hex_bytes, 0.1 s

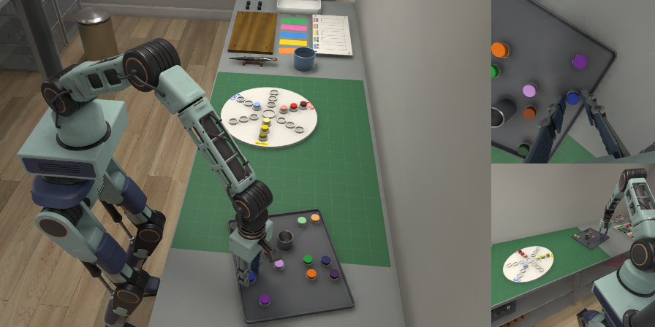R 17 1007 647, -1 100 1, -59 0 -81, 35. Base. Camera 1867, 0 69 72, 100 0 0

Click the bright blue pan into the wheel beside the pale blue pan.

800800800800800800DF6800800800
